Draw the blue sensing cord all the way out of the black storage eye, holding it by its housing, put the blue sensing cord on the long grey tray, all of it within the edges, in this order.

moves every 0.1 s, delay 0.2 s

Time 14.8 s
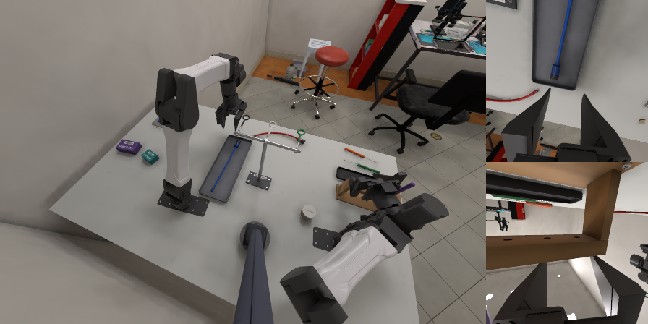C557 R607629320499515599404526495075 L487634381512599505407510536056

hold
hold
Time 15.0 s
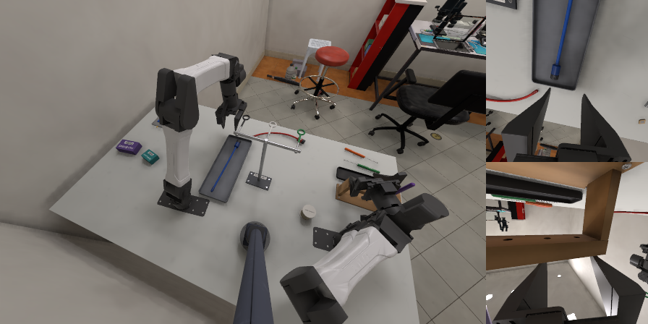C557 R607629320499515599404526495075 L487634381512599505407510536056

hold
hold
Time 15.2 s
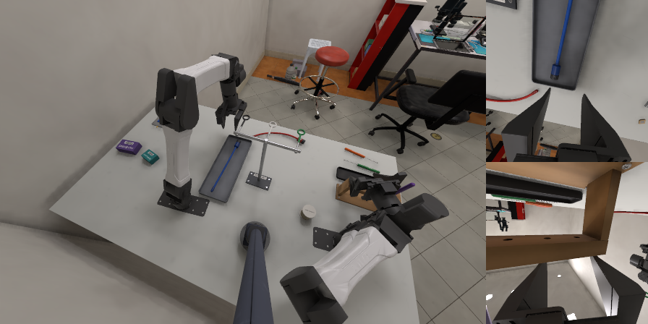C557 R607629320499515599404526495075 L487634381512599505407510536056

done
